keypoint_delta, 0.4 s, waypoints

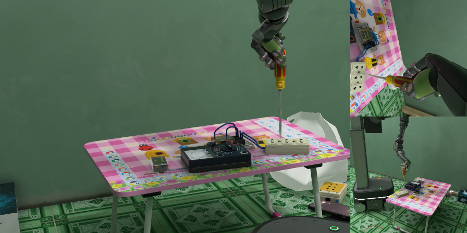R 234 245 1384, 52 83 22, -50 9 86, 16, tips 16 36 112, 25 66 113, 2 69 115, -12 46 59, -26 43 54. Camera 766, -1 26 97, 100 5 0

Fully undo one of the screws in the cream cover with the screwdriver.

R497500552480501417524498397t507533481i498484495m504478490r500500501l500500500
